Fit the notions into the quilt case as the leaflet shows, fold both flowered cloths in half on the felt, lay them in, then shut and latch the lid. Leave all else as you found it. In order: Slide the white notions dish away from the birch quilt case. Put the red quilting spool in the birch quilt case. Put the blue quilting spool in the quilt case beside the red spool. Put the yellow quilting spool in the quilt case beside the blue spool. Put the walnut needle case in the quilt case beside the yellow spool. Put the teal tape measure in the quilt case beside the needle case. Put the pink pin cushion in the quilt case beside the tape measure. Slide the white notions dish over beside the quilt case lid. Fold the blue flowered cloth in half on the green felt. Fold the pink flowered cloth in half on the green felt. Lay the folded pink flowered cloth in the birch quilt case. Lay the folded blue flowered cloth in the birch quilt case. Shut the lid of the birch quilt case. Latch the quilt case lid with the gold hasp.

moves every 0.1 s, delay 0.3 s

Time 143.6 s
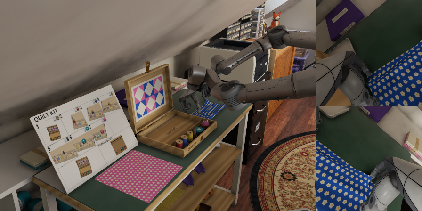C523 R583677680531593479424537553041t511506634i518581634m507545578r489543571e669584674 L549676637530593479576463447042t511494634i517418634m507453580r489457571e582617553

R500491501508500513500i499515497 L499489501509500513500
R504468495506500511500i500493502e511486506 L505467496507500510500i500510503
R507458486504500508500i500482504 L508458484505499507500i500518504e477501466
R507465470503500506500i500482504 L507466468503499505500i500517503
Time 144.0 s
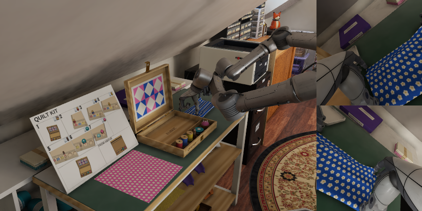C523 R580677683512599493419514557058t511507634i516615631m507547580r489543571e677585678 L546677639511599492581486443058t511493634i516387631m507453580r489457571e579624544

R504480458503500504500i500489502 L504481455502500504500
R501491451502499503500i501495501 L502492449502500504500
R501497448501499503500e476505492 L502497447501500503500
R502498447501499503500i500499500e472506490 L503498446501499502500
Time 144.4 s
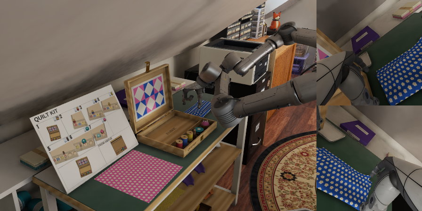C523 R581662674501600499418501557049t511507634i516598635m507547580r489543571e686580681 L548662630501600500582499443049t511493634i516404635m507453580r489457571e572626534

R502498447502500503500e466509487 L504498446501499502500
R501498447502500503500e463509485 L503498446501500503500
R501498447502499503500e459508482 L502498446501500503500
R501498448502499503500 L503498446501499503500
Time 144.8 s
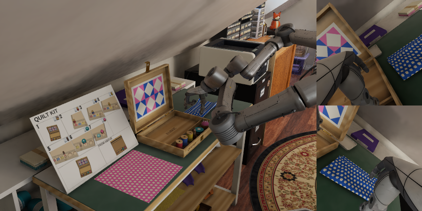C523 R581660652497600502417496556048t511507634i516595635m507547580r489543571e683582680 L547660608496600503583505444048t511493634i516405635m507453580r489457571e568633512

R501498448502499503500 L503498446501499503500e504498430
R502498448501499503500 L503498446501500503500e506494427
R502498448502500503500 L503497446501500503500e510491426
R501498449502500503500 L504498447501499503500e514489427
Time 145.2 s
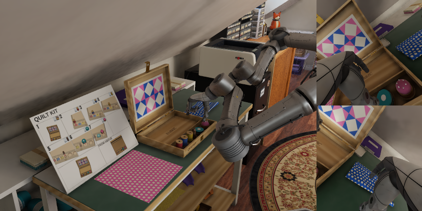C523 R580658630492599506417490556048t511507634i516595635m507547580r489543571e673586676 L547658586491599506583511445048t511493634i516405635m507453580r489457571e567636490

R501498455502499503500 L503498454501499502500
R502499466501499502500 L503499465501500502500
R502500480 L502499479
R501501492500500501500 L502500492
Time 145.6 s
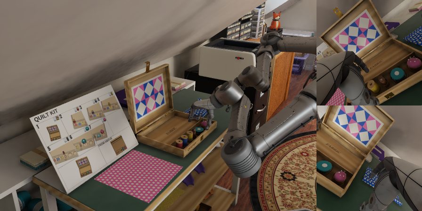C523 R579657608487599509418485555048t511507634i516595635m507547580r489543571e659591668 L547657563487599509582516446048t511493634i516405635m507453580r489457571e570634466

hold
L502501501
hold
B500502500
